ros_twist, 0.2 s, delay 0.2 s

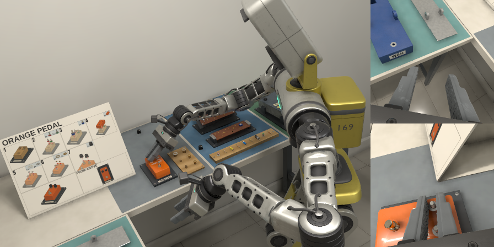R 591 -131 63, 68 39 -62, 50 -87 1, 12. L 438 277 162, 73 -10 -68, -14 -99 0, 39. Base. Camera 255 1098 982, 12 -84 -53, -99 -6 -14

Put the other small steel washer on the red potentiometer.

right_twist: {linear: {x: 0.000, y: 0.000, z: 0.000}, angular: {x: 0.00, y: 0.00, z: 0.00}}
right_gripper: {position: 0.027}
left_twist: {linear: {x: 0.000, y: 0.000, z: 0.000}, angular: {x: 0.00, y: 0.00, z: 0.00}}
left_gripper: {position: 0.039}
cmd_vel: {linear: {x: 0.000, y: 0.000}, angular: {z: 0.00}}
